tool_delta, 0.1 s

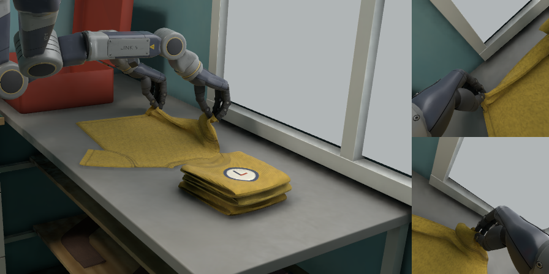R 39 445 1474, 11 99 7, 87 -13 48, 0, tips 15 41 123, 21 56 125, 4 56 125, -13 52 122, -27 54 109. L -121 487 1672, 12 99 7, -86 14 -48, 0, tips 16 -49 121, 21 -58 126, 3 -52 124, -12 -48 122, -28 -50 109. Base. Camera 527, 2 33 95, 100 -5 0

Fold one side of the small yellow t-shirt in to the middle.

R499483488497500500500t500506498i499494498m500499499r500500500l500500500 L499504499503500500500t505469480i498527487m502510494r500500500l501499500 B500500500
